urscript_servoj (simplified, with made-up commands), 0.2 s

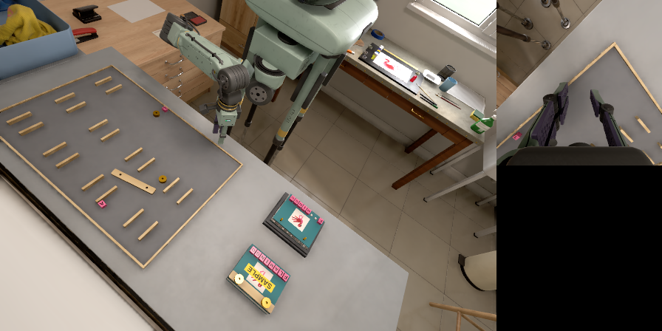R joints 74 100 -59 144 122 -99 -63, 471 4 877, -1 1 -100, 68 74 0, 38. Torso joints 548. Base. Camera 990 278 1554, -58 -14 -80, -56 79 26
servoj([1.2953, 1.7430, -1.0316, 2.5058, 2.1219, -1.7261, -1.0952])
rq_move(174)
set_torso([0.548])
set_base([0.000, 0.000, 0.0000])

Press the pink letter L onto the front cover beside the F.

servoj([1.5068, 1.7548, -1.0524, 2.4893, 2.1024, -1.7268, -1.4669])
set_base([0.000, 0.000, 0.0003])
